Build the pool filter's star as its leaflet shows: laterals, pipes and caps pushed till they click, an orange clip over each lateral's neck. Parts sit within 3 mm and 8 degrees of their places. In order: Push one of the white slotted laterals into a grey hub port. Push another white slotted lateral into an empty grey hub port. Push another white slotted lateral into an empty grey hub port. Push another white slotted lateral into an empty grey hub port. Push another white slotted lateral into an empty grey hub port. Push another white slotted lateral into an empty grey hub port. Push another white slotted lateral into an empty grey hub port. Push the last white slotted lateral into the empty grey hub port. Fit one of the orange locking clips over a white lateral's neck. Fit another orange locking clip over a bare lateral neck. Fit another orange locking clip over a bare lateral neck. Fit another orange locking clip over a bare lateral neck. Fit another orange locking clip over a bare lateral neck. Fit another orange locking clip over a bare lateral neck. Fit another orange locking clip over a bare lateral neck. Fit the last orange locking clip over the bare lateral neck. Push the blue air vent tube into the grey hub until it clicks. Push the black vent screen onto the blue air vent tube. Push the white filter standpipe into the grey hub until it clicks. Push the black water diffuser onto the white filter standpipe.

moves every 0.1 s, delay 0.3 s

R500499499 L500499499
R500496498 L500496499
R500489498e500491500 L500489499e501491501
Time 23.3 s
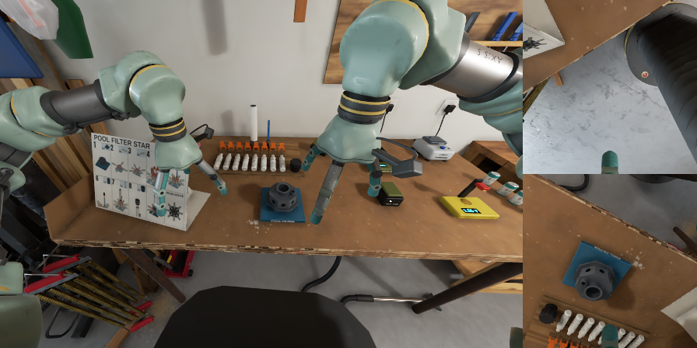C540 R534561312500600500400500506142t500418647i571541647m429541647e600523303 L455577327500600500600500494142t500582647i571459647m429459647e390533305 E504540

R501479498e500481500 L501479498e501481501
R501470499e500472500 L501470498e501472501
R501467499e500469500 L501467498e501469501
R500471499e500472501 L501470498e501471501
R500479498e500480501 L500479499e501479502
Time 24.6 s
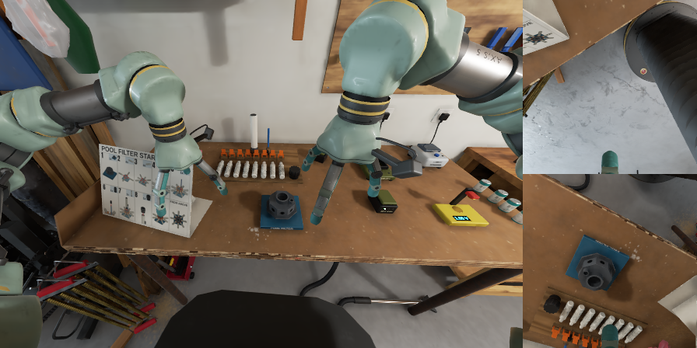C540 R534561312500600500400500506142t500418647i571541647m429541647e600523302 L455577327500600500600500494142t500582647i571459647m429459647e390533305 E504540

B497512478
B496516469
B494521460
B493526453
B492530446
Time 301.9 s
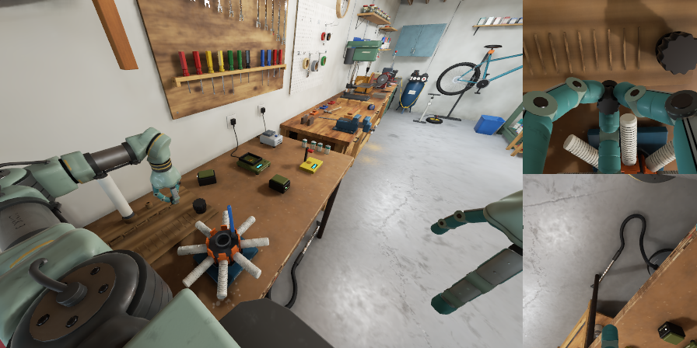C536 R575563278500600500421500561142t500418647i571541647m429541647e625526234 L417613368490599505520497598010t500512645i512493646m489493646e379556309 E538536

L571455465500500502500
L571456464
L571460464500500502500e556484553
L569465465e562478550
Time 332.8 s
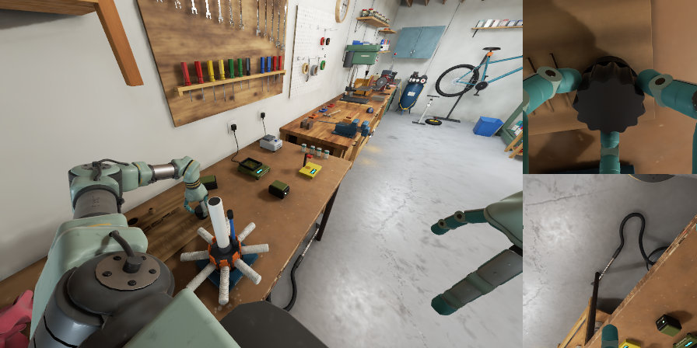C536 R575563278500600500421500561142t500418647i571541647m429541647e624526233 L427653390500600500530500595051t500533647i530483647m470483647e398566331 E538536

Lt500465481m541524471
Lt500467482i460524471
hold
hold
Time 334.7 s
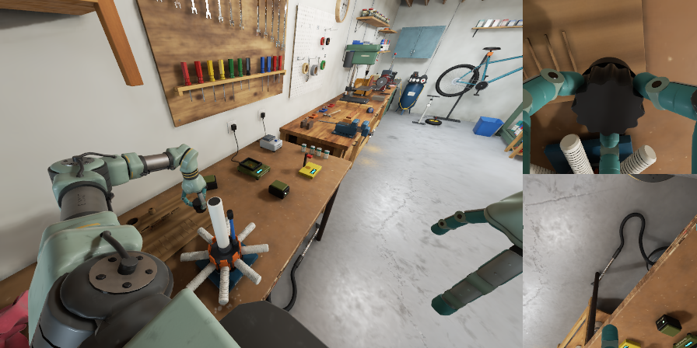C536 R575563278500600500421500561142t500418647i571541647m429541647e625526233 L430636387500600500530500595046t500530645i527484646m472484645e394560328 E538536

L529426457
L530427456
L531428455
L532429454
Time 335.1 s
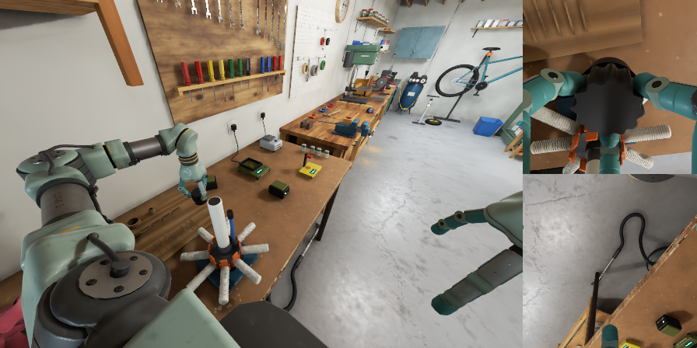C536 R575563278500600500421500561142t500418647i571541647m429541647e625526234 L437614377500600500531500595046t500530645i527484646m472484645e390554324 E538536

L532432454
L528443459
L523456466
L519467473
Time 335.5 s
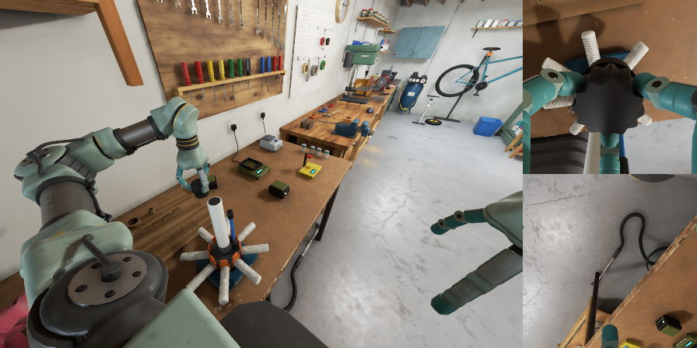C536 R575563278500600500421500561142t500418647i571541647m429541647e624526234 L446592364500600500531500595046t500530645i527484646m472484645e391553325 E538536

L516473477
L515475478t500468484i461526471m541523471
L518472472499500501500
L524468463
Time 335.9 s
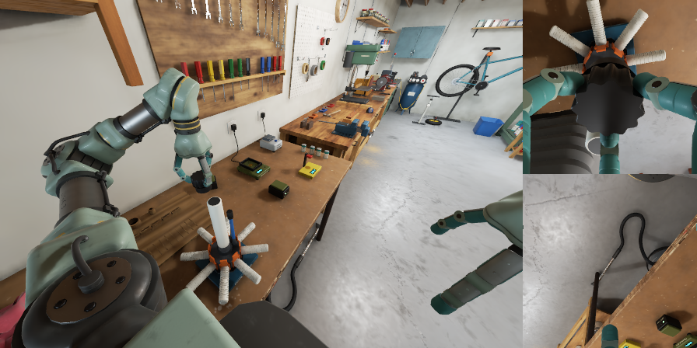C536 R574563278500600500421500561142t500418647i571541647m429541647e624526234 L454577353500600500530500595046t500530645i527484646m472484645e396552331 E538536

L527474460
L525487462e518484512
L519504472e511495508
L511516483i459524471m540524472e503503503
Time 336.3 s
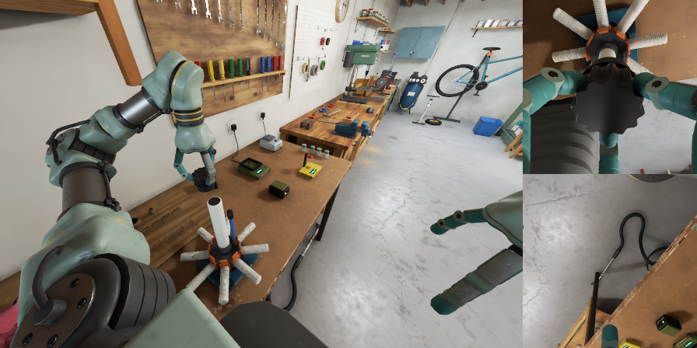C536 R574563278500600500421500561142t500418647i571541647m429541647e624526234 L459570346500600499531501595046t500530645i528484646m473483645e400546333 E538536

L505517491e498505500
hold
hold
hold
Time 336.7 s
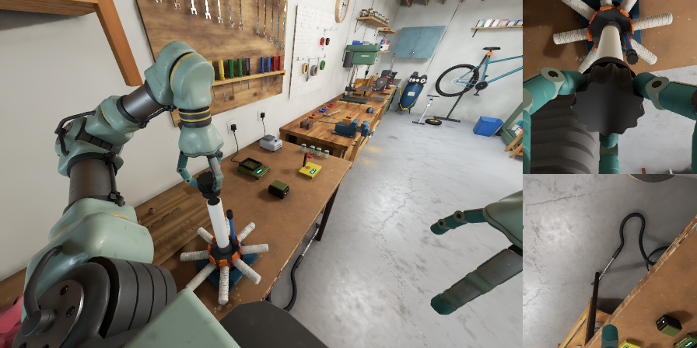C536 R574563278500600500421500561142t500418647i571541647m429541647e624526234 L465568337499600499531501595046t500530645i528484646m473483645e404542336 E538536

hold
hold
hold
L500500498
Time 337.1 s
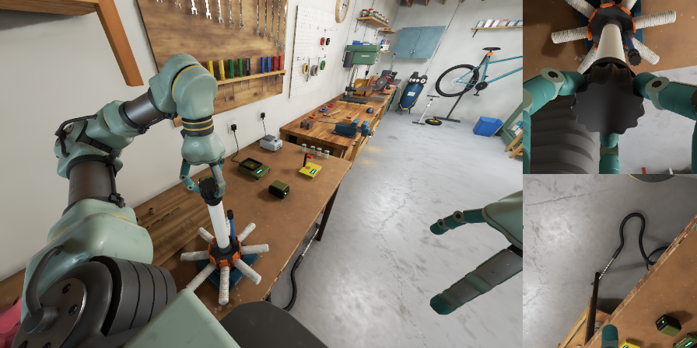C536 R574563278500600500421500561142t500418647i571541647m429541647e624526234 L466572336499600499531501595046t500530645i527484646m473483645e404543336 E538536

L500503498
L500505498
L501506498
L501506498
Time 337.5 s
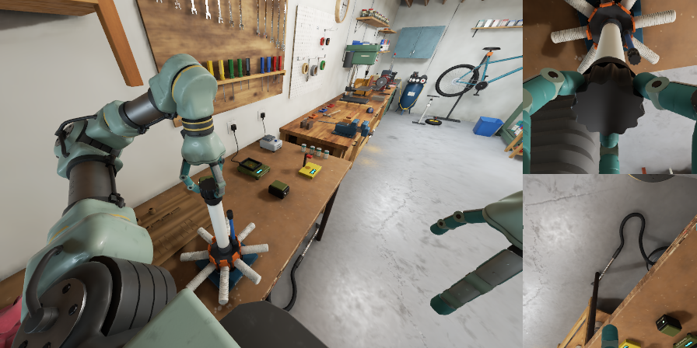C536 R574563278500600500421500561142t500418647i571541647m429541647e624526234 L466572336499600499531501595046t500530645i527484646m473483645e403543336 E538536

L501506498
L500507498
L500507498
L500507498
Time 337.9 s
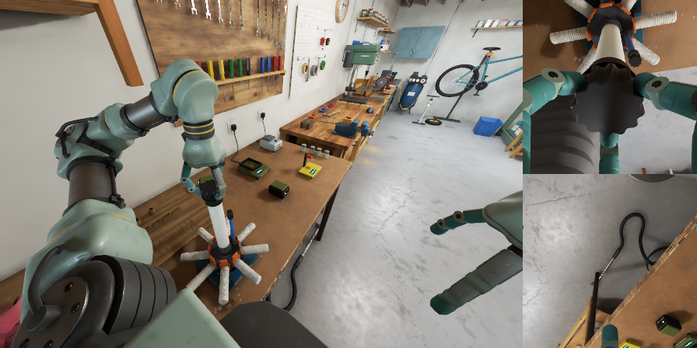C536 R574563278500600500421500561142t500418647i571541647m429541647e624526234 L466574336499600499531501595046t500530645i527484646m473483645e403544336 E538536

L500507498
L500506498
L500507498
L500506498
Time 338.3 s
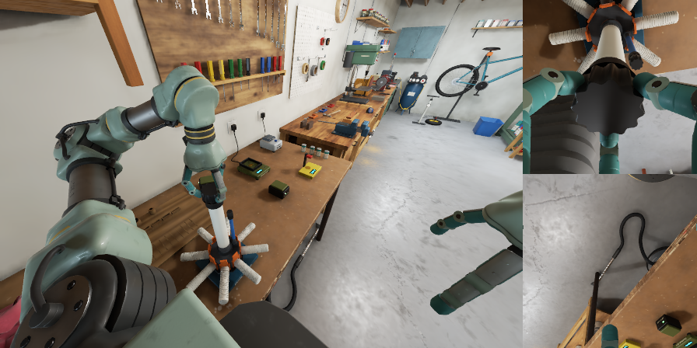C536 R574563278500600500421500561142t500418647i571541647m429541647e624526234 L466576336499600499531501595046t500530645i527484646m473483645e403545335 E538536

hold
L500498498
hold
hold
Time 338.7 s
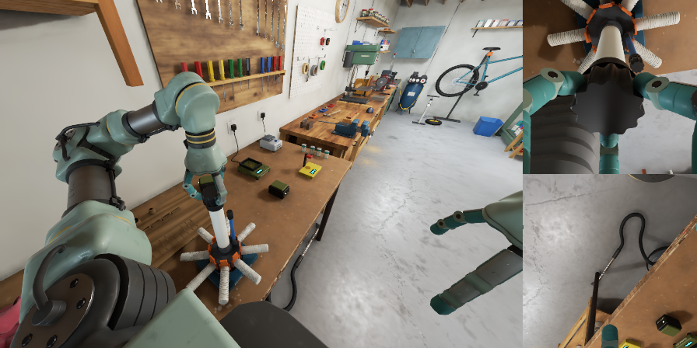C536 R574563278500600500421500561142t500418647i571541647m429541647e624526234 L466578336499600499531501595046t500530645i527484646m473483645e402546335 E538536

hold
hold
hold
L500503498
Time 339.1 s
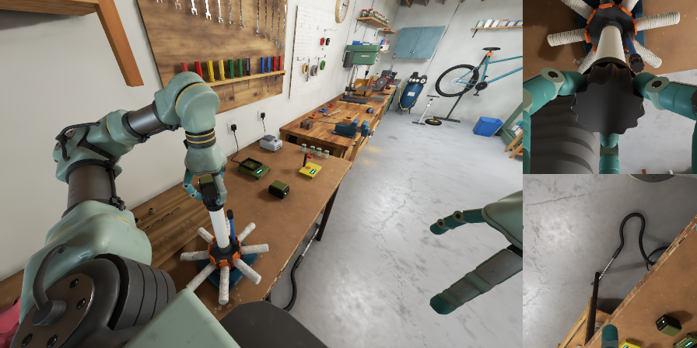C536 R574563278500600500421500561142t500418647i571541647m429541647e624526234 L466578336499600499531501595046t500530645i527484646m473483645e402546335 E538536

L500508498
L500511498499500501500
L500514498
L499514498t500467483i460523472
L499512498
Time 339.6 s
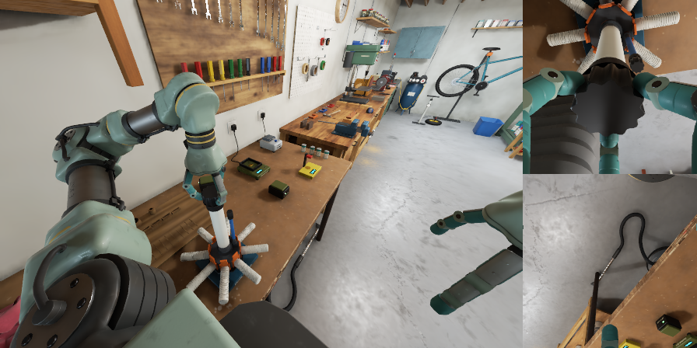C536 R574563278500600500421500561142t500418647i571541647m429541647e624526234 L466579336499600499531501595046t500530645i527484645m473483645e402546335 E538536

L500507498499500501500
L500501498500500500500
L500497499
L500495499
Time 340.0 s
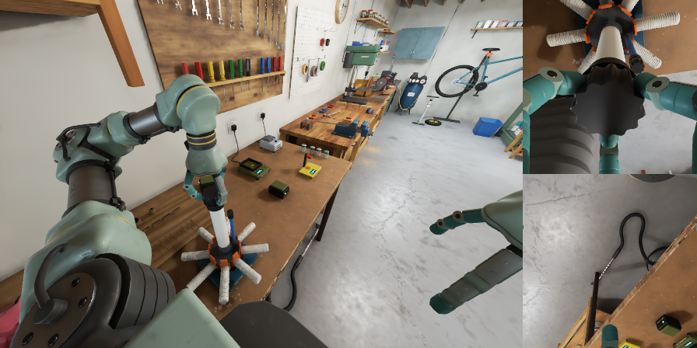C536 R574563279500600500421500561142t500418647i571541647m429541647e624526235 L466579337499600499530501595046t500530645i528484645m473484644e402547336 E538536

hold
hold
hold
hold
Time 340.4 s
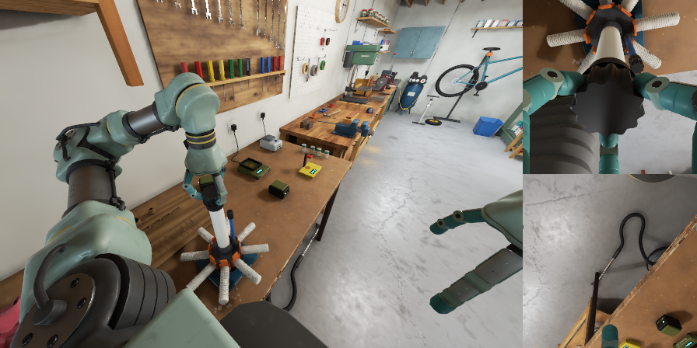C536 R574563278500600500421500561142t500418647i571541647m429541647e624526234 L466579336499600499530501595046t500530645i527484645m473483645e402546335 E538536

L500498498
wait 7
Lt500469484i461523474m539523474
Lt500484494i479512491m521512491
Lt500501500i500500501m500500501
Lt500502500i501499500m499499500
L500499498t500502500i502499500m498499500
Lt500503500i502499500m498499500
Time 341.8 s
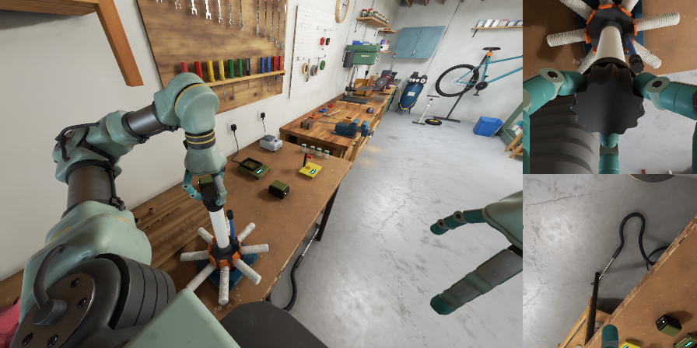C536 R574563278500600500421500561142t500418647i571541647m429541647e624526234 L466579336499600499530501595047t500530645i528484646m472483645e402546335 E538536

Li502499500m498499500
hold
Lt500502500i502499500m498499500
Lt500503501i502499500m498499500
hold
L501488498t500506501i505497501m495498501
L501472498
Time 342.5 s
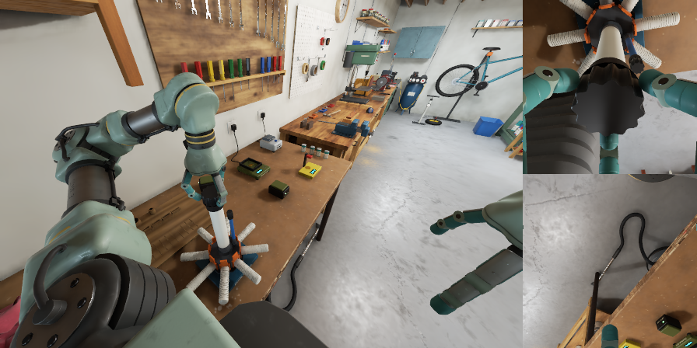C536 R574563278500600500421500561142t500418647i571541647m429541647e624526234 L466579336499600499530501595057t500536645i532481646m468481646e402546335 E538536

L500462504t500504500
L499460513t500502500
L497467529e505479500
L494476546e503477497
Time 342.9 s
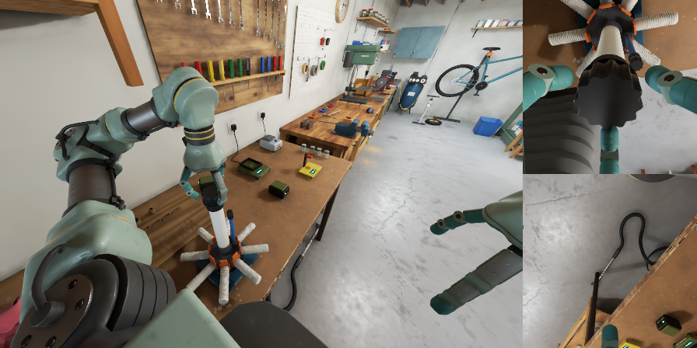C536 R574563278500600500421500561142t500418647i571541647m429541647e624526234 L466575336499600499530501595067t500541646i536479647m464479647e402545335 E538536

L492485556e501476495
L491491559e503480497
L492496553
L493499544
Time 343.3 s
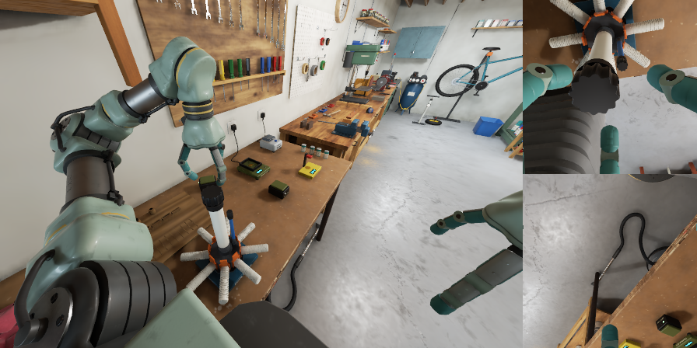C536 R574563278500600500421500561142t500418647i571541647m429541647e624526234 L465565345499600499530501595069t500543646i537478647m463479647e404539336 E538536

L495500530
L497500516
L499499506
hold
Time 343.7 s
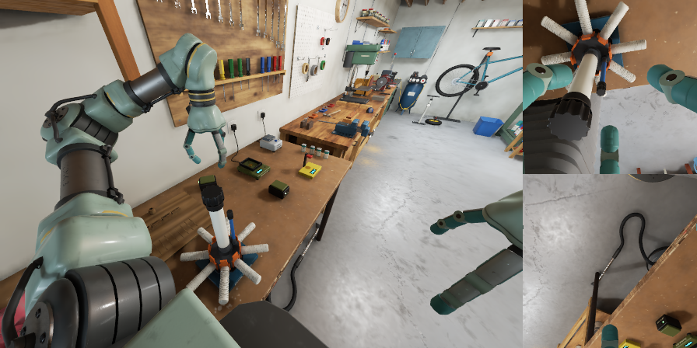C536 R574563278500600500421500561142t500418647i571541647m429541647e624526234 L463564361499600498530502595069t500543646i537478647m463479647e405534335 E538536

hold
hold
hold
hold
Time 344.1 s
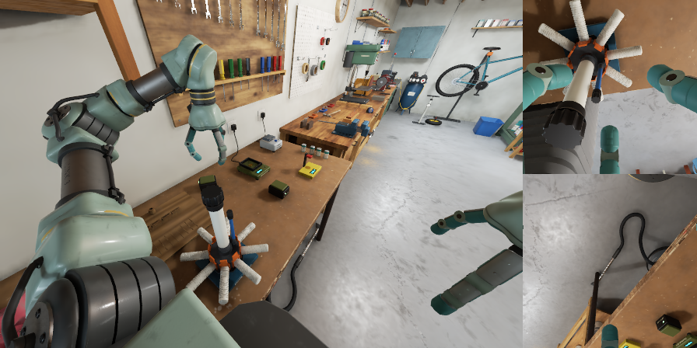C536 R574563278500600500421500561142t500418647i571541647m429541647e624526234 L462565365499600499530501595069t500543646i537478647m463479647e405534335 E538536

hold
hold
L500498498
hold
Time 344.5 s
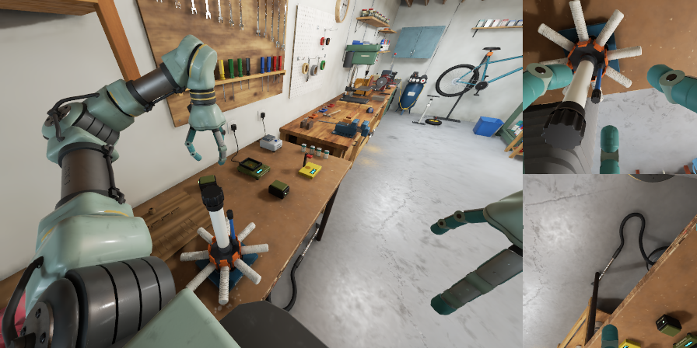C536 R574563278500600500421500561142t500418647i571541647m429541647e624526234 L462565365499600499530501595069t500543646i537478647m463479647e406534335 E538536

hold
hold
hold
hold
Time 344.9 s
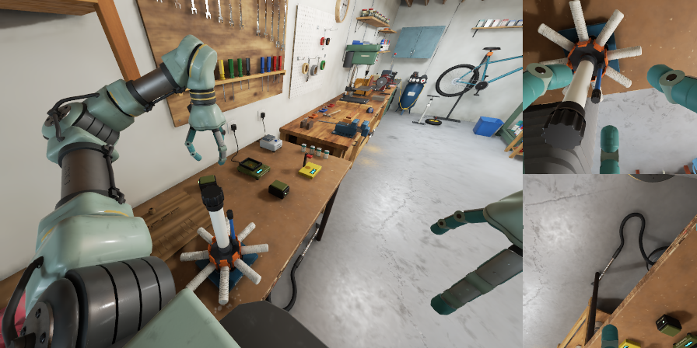C536 R574563278500600500421500561142t500418647i571541647m429541647e624526234 L462565365499600499530501595069t500543646i537478647m463479647e406534335 E538536

done
